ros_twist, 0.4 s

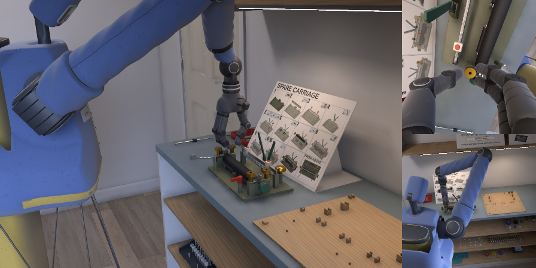R 637 -5 98, 0 0 -100, -92 -40 0, 25, tips 0 -25 176, 15 23 178, -15 23 178. Base. Camera 323 -1454 597, 13 94 -30, 99 -15 -5

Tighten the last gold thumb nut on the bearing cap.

twist: {linear: {x: -0.004, y: 0.004, z: -0.006}, angular: {x: 0.01, y: -0.01, z: 1.87}}
gripper: {position: 0.016}
thumb: {thumb_x: 0.000, thumb_y: 0.008, thumb_z: -0.001}
index: {index_x: 0.000, index_y: -0.013, index_z: 0.000}
middle: {middle_x: 0.000, middle_y: -0.015, middle_z: 0.000}
cmd_vel: {linear: {x: 0.000, y: 0.000}, angular: {z: 0.000}}
